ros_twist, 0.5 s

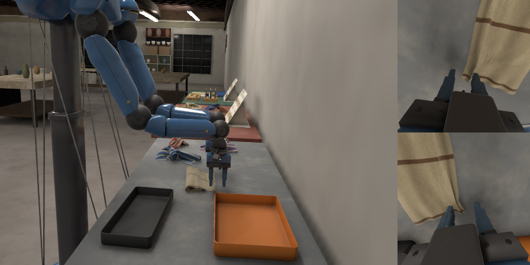R 545 -118 834, 0 0 -100, 100 7 0, 43. L 534 93 835, 0 0 -100, -100 -6 0, 36. Base. Camera 523 -1439 1342, -4 97 -22, 100 5 4

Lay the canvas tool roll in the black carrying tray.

right_twist: {linear: {x: -0.065, y: 0.059, z: 0.085}, angular: {x: 0.00, y: 0.00, z: 0.00}}
right_gripper: {position: 0.076}
left_twist: {linear: {x: -0.043, y: 0.066, z: 0.113}, angular: {x: 0.00, y: -0.01, z: -0.06}}
left_gripper: {position: 0.039}
cmd_vel: {linear: {x: 0.000, y: 0.000}, angular: {z: 0.000}}
